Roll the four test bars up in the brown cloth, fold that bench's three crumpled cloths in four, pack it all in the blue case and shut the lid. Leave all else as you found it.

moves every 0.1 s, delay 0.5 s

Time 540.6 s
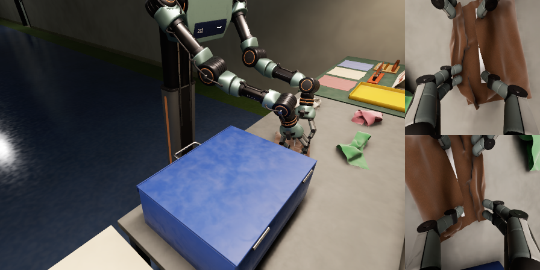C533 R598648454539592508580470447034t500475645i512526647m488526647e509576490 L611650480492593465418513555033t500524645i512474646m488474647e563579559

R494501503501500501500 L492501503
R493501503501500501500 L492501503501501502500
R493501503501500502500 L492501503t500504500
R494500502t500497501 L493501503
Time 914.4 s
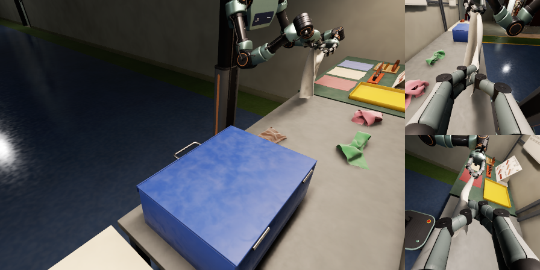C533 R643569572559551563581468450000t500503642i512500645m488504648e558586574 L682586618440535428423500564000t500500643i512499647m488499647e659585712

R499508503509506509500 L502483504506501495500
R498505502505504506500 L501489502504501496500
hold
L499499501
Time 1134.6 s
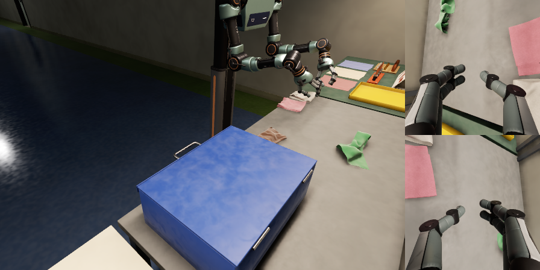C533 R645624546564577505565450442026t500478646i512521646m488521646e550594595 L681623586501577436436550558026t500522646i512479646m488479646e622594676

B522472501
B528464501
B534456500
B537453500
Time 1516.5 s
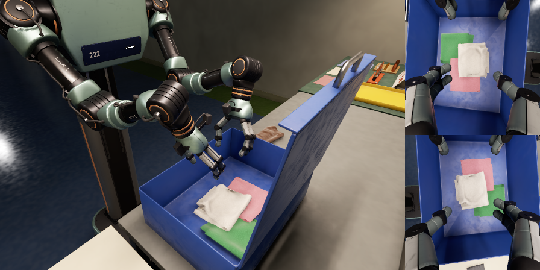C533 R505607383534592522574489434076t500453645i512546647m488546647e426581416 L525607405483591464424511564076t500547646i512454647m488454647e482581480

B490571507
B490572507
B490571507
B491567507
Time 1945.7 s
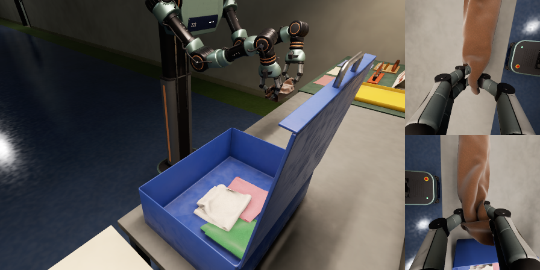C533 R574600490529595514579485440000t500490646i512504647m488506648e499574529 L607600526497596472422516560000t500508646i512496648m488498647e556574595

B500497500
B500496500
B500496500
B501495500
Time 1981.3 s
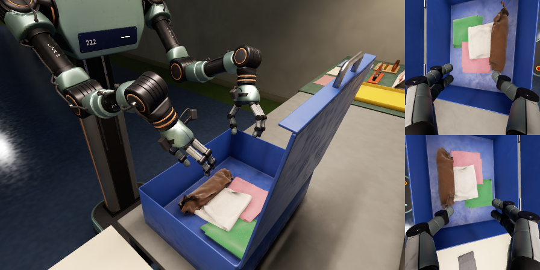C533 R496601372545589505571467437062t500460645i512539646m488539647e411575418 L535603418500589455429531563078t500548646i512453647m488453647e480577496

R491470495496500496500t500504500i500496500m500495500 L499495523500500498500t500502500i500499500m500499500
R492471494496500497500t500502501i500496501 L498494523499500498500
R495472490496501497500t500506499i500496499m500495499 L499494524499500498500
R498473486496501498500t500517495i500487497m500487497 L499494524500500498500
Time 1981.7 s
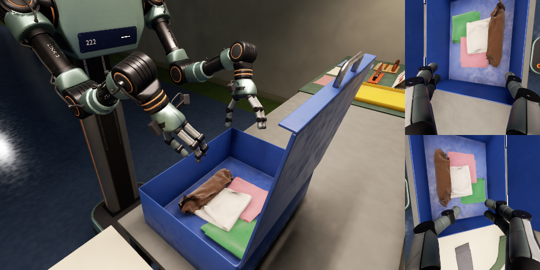C533 R492589371550587498568459439042t500470645i512530646m488529646e410576418 L534600427503589454429534562126t500573646i512427647m488427647e479581503

R500474483497500498500t500503499i500497499m500497499 L499494523500500498500
R501475481497500498500t500495501i500502501m500503501 L499494523499500498500
R501476481497501498500m500506502 L498495523499500498500
R501476482497501498500t500494502 L498494523
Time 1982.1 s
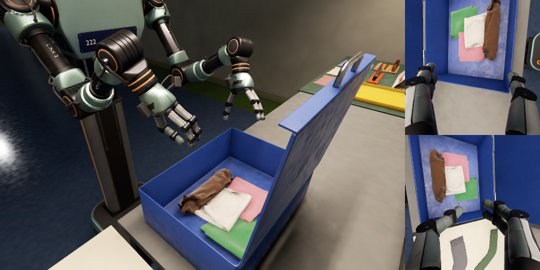C533 R489577368554584493565453441032t500475645i512525646m488524646e410575415 L534599437506588453430537561126t500575645i512426647m488426647e479585512

R501475482497500497500 L498494524500500498500
R501475482497500497500 L499494524499500498500
R500475482497501498500 L499495523499499498500
R501475481497501498500 L499495524499499498500
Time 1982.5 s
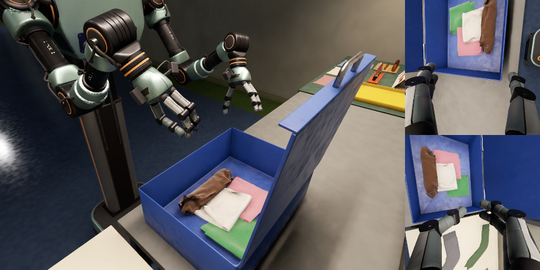C533 R490567360556582489564448443029t500477644i512523646m488522646e411569408 L534596447508587452432540561126t500575646i512426647m488426647e480587522

R501476481497500498500 L499494524499500498500
R501475481497500497500 L499494524499500498500
R500475482497501497500 L499494523500500498500
R500475482497501498500 L498494524500500498500
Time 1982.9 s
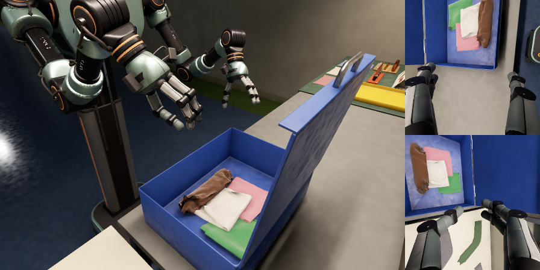C533 R491556352559579485561444445032t500475645i512524646m488523647e412562401 L534594456511587452432542560126t500575646i512426647m488426647e483586535

R501475482497501498500 L498494523499500498500
R501477483497500498500 L499495522499500498500
R500485489498500498500 L499496514
hold
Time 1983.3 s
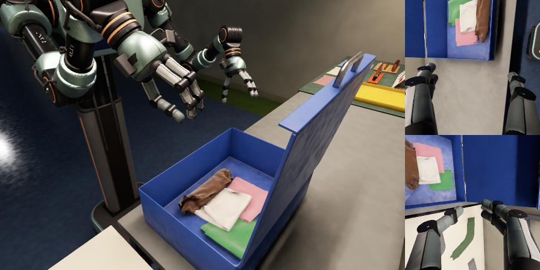C533 R492546344561577481559440447032t500475645i512524646m488523647e413555395 L534592466514586451433545559126t500575646i512426647m488426647e487582552

hold
hold
hold
hold
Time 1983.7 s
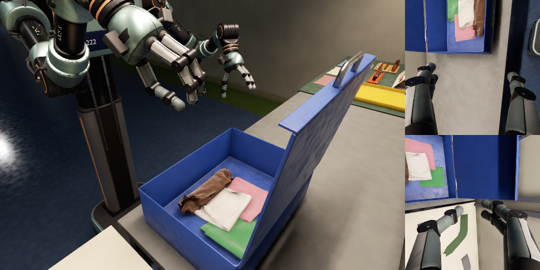C533 R493538337563575479558436449032t500475645i512524646m488523647e414547391 L534591474517585450435547559126t500575646i512426647m488426647e490572568

R497498502
hold
hold
hold
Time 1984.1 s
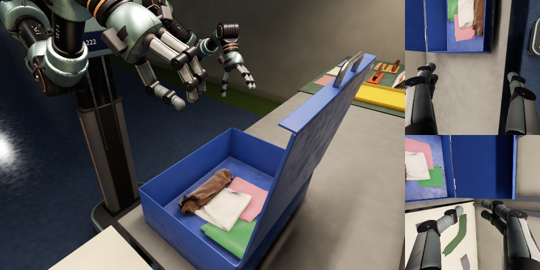C533 R493538336563574478557436448032t500475645i512524646m488523647e414547391 L534591474516585450434547559126t500575646i512426647m488426647e491572568

hold
R499495500e501494500 L499495501e500497498
R499487500e501486500 L499487501e500490498
R498478501e501479500 L498479501e500482497
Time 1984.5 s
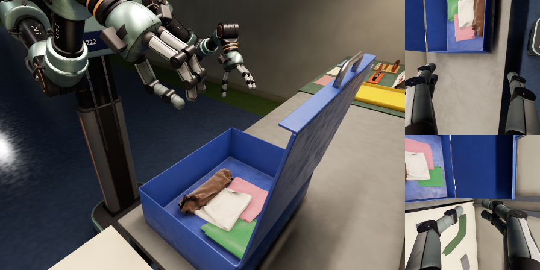C533 R493538337563574478557436449032t500475645i512524646m488523647e413547391 L534590474516585450435547559126t500575646i512426647m488426647e491572568

R498473501e502474499 L498473501e501479497
R498473501e502474499 L498472501e502478497
R498475500e502475499 L499474501e501479497
R498477500e501477500 L499477501e500480497
R499478500e501477500 L499479501e499481497
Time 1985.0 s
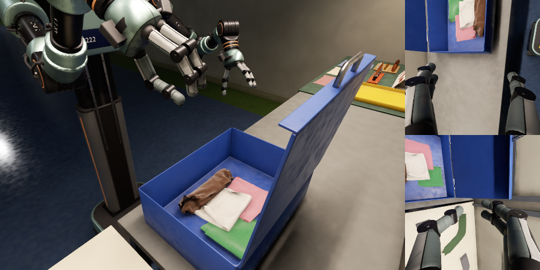C533 R493533337563574478557436449032t500475645i512524646m488523647e414543391 L534586474516585450435547559126t500575646i512426647m488426647e491568569

R499479501e501478500 L499479501e499482497
R498480501e500479500 L499480501e498483497
R498484501e499482501 L499484501e496484497
hold
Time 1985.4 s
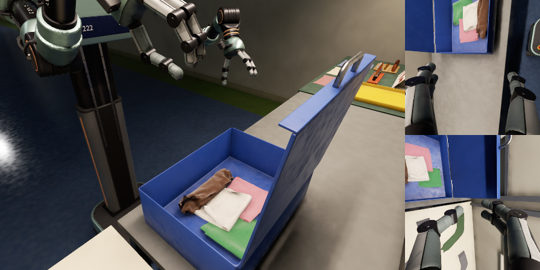C533 R493522337563574478557436449032t500475645i512524646m488523647e414533391 L534575474516585450435547559126t500575646i512426647m488426647e492558569

hold
hold
L499498500
hold
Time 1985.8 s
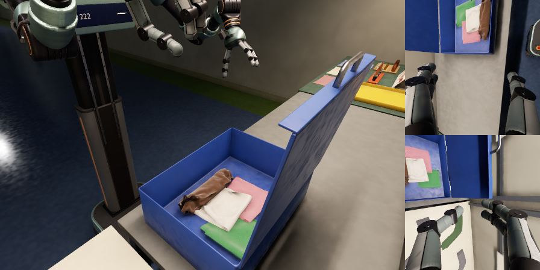C533 R493515337563574478557436449032t500475645i512524646m488523647e414525391 L534567474516585450435547559126t500575646i512426647m488426647e491549569

B501501500
B504507500
B509518501
B515532501
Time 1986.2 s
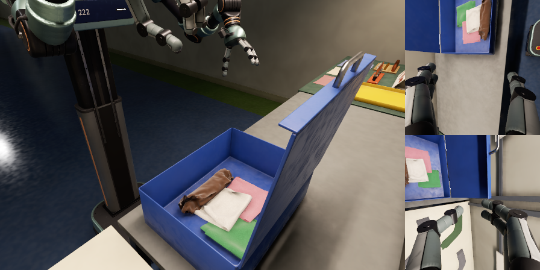C533 R493515337563574478557436448032t500475645i512524646m488523647e413524391 L534567474516585450434547559126t500575646i512426647m488426647e490549569

B521543501
B525551501
B527556502
B528558502
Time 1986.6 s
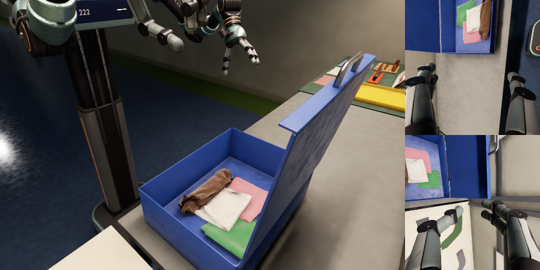C533 R495514337564574479557436448032t500475645i512524646m488523647e417524392 L535567475517585451435547559126t500575646i512426647m488426647e494549570

B527556502
B524550502
B520542502
B516533501
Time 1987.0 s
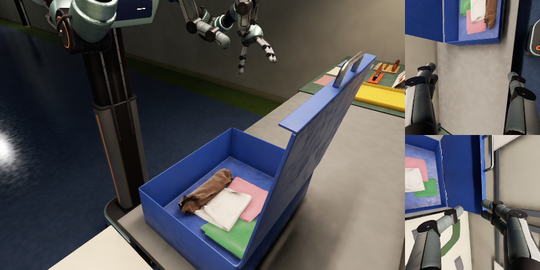C533 R518515347563574479558436449032t500475645i512524646m488523647e438524401 L558568485517585451434547559126t500575646i512426647m488426647e514549578

B510520500
B504508500
hold
hold
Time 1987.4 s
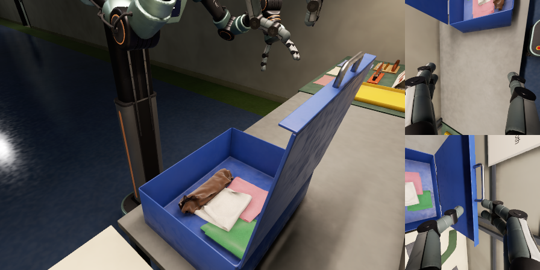C533 R542515357563574479558436449032t500475645i512524646m488523647e460524410 L581568495517585450434547558126t500575646i512426647m488426647e536549589

hold
hold
hold
hold
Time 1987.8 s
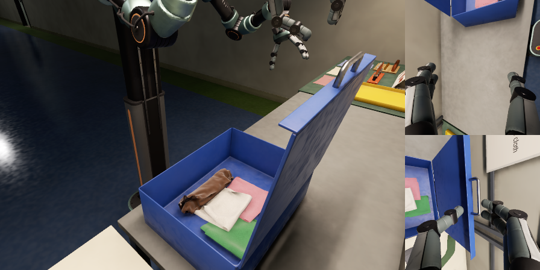C533 R547515359563574479558436449032t500475645i512524646m488523647e466525412 L586568497517585450434547558126t500575646i512426647m488426647e541549591

hold
hold
hold
R497499500
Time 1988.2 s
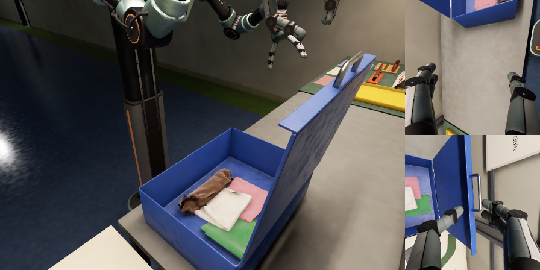C533 R546515359564574479558436449032t500475645i512524646m488523647e466524412 L585567497517585451434547558126t500575646i512426647m488426647e541549591

R503502499
R508504497
R509505496
R508505496
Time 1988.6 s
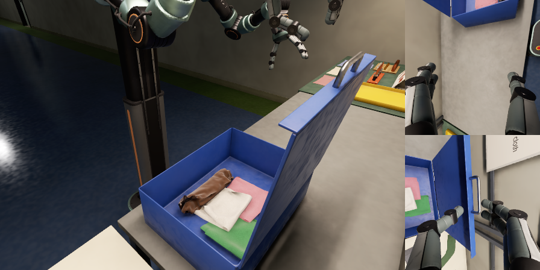C533 R546515359564574479558436449032t500475645i512524646m488523647e466524412 L586567497517585450434547558126t500575646i512426647m488426647e541549591

R507505496
R507505496500501500500
R508506496
R508506496
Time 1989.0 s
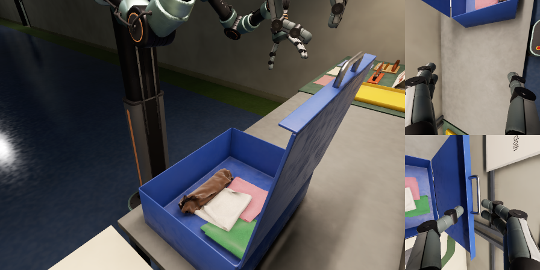C533 R549516358563574479558436449032t500475645i512524646m488523647e467523413 L586567497517585450434547558126t500575646i512426647m488426647e541549591

R508505496
R507505496
R504503497500500500500
hold
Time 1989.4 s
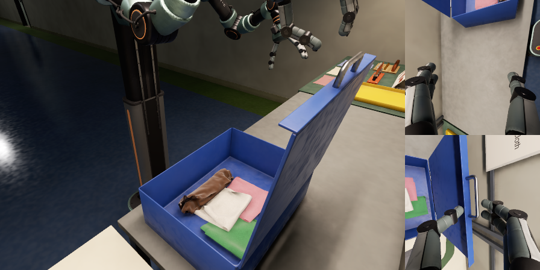C533 R553519356563575479558437449032t500475645i512524646m488523647e469521413 L585567497517585450434547558126t500575646i512426647m488426647e541549591

hold
hold
R502502500t500505500i500496500m500496500
R506505498
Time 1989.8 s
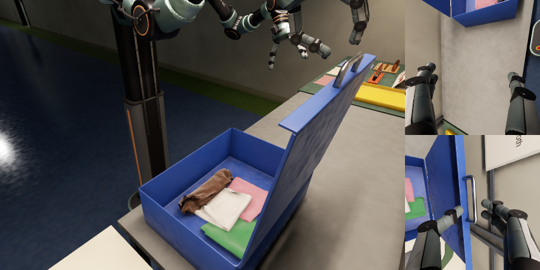C533 R557522354563575479558437448032t500475645i512524646m488523647e470519413 L586567497517585450434547558126t500575646i512426647m488426647e541549591

R508506497501500500500i500496500m500496500
R507506496t500505498i500497499m500496499
R507506497t500501500i500498500m500499500
R506505497t500505499i500497499m500497499
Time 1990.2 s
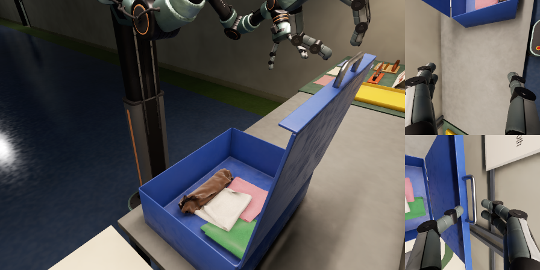C533 R557522354563575479558437448031t500475646i512524646m488523647e470519413 L585567497517585450434547558126t500575646i512426647m488426647e541549591

R505504498500500501500t500508498i500495499m500494498
R503505498t500499501i500500501m500501501
R503505499t500496501m500502501
R503504499t500494501
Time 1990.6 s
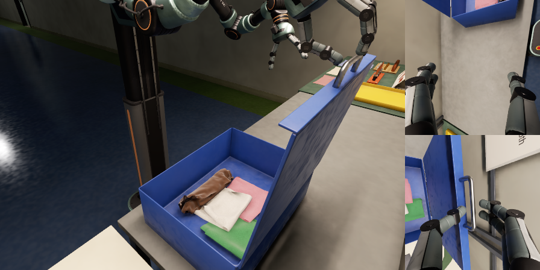C533 R561525352563575480558438448021t500481645i512519646m488518646e472516414 L586567497517585450434547558126t500575646i512426647m488426647e541549591

R501503500
Rt500499500m500501500
R498499501
hold
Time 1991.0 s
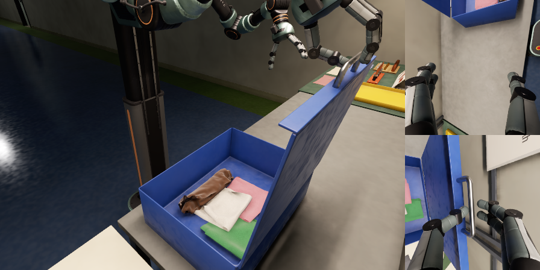C533 R563527351562576480559438448018t500482645i512518646m488517646e473513414 L586567497517585450434547558126t500575646i512426647m488426647e541549591

Rt500503500i500495500m500496500
Rt500504500m500495500
R499500500t500504500i500494500m500495500
Rt500504500i500494500m500495500
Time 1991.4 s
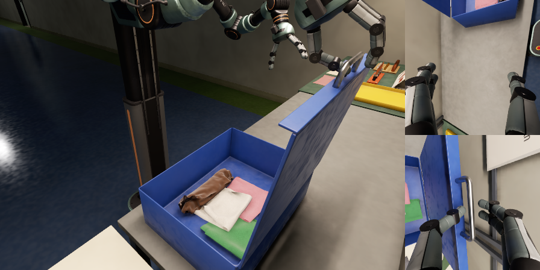C533 R564528351562576480559438448022t500480645i512518647m488519647e473513414 L586567497517585450434547558126t500575646i512426647m488426647e541549591

R498501501t500504500i500494500m500495500
R498502501t500504500i500494500m500495500
R499502501t500504501i500494500m500495500
R499502501t500504501i500495500m500495500
R499501501t500505500m500495500
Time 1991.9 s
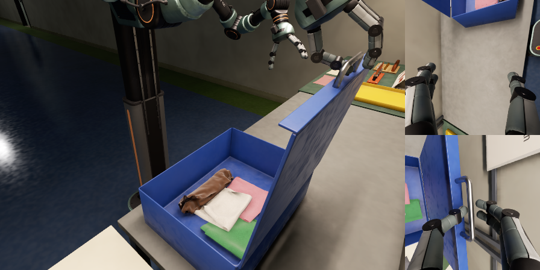C533 R565529351562576480559438448012t500484645i512513647m488514647e473512414 L586567497517585450434547558126t500575646i512426647m488426647e541549591

R499501501t500506500m500496500
R499500500t500504499i500497499m500498499
Rt500509496i500493497m500493497
Rt500513493i500489495m500489495
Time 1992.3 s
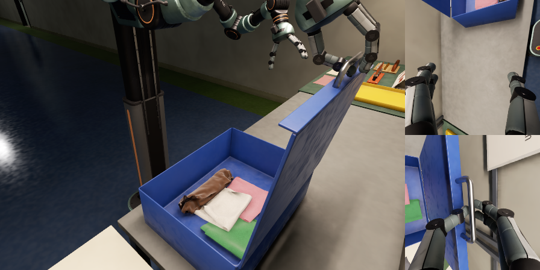C533 R565530351562576480559438448001t500489646i512506647m488508647e473513414 L586567497517585450434547558126t500575646i512426647m488426647e541549591

Rt500517491i500487493m500487494
Rt500509495i500490496m500493497
Rt500502499i500496499m500499500
Rt500499500i500498500m500501500
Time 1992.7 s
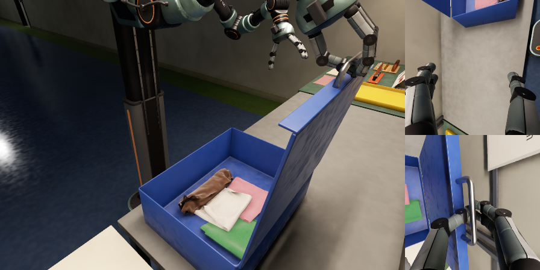C533 R565530351562576480559438448000t500494645i512503647m488504646e473513414 L586567497517585450434547558126t500575646i512426647m488426647e541549591

Ri500501500
hold
R497499502i500500499
R496499503500500499500
R494499505499500499500m500499500
R493498505499500499500i500497499
R492498506499500499500t500502499i500496499
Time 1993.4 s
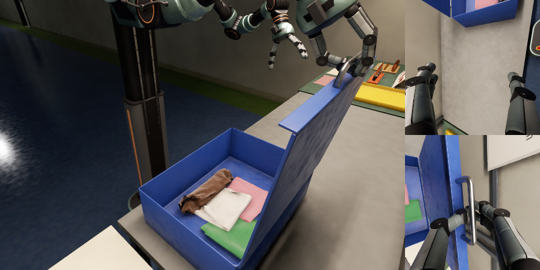C533 R565530351562576480559438448000t500494645i512503647m488503646e473513414 L586567497517585450434547558126t500575646i512426647m488426647e541549591

R491498507499500498500
R490499508499500498500t500504498i500495498m500497499
R490498508499500498500t500512494i500489495m500491496
R492498506t500519490i500484492m500486493
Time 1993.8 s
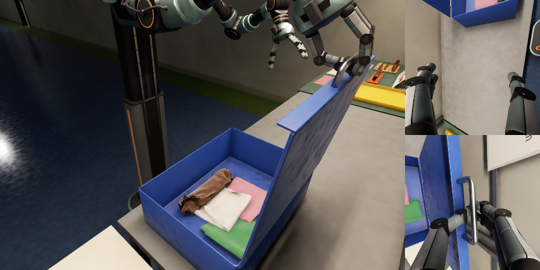C533 R564530352563575479558437448000t500494645i512503646m488503646e472517415 L586567497517585450434547558126t500575646i512426647m488426647e541549591

Ri500484492
Rt500514492i500487493m500490494
Rt500514492m500489494
Rt500515492i500487493
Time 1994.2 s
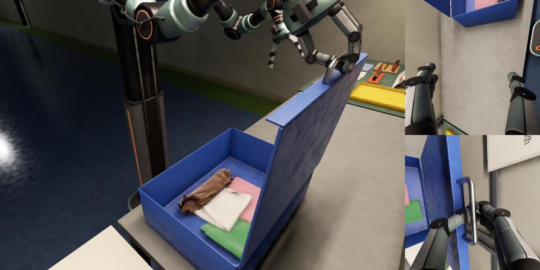C533 R561530355565573478556435449000t500495644i512501646m488502646e470524416 L586567497517585450434547558126t500575646i512426647m488426647e541549591

hold
Rt500516491i500486493
Rm500488494
R498497501
